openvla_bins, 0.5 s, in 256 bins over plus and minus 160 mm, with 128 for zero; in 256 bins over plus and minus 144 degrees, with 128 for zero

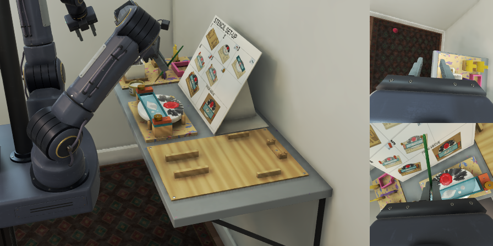R -67 -187 1781, 47 65 60, -3 69 -72, 5. L -381 -345 2108, 9 49 87, 92 -38 12, 45. Base. Camera 838, -1 -88 -47

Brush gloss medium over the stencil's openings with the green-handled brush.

83 81 206 122 124 117 1 128 128 128 128 128 128 104 128 128 128
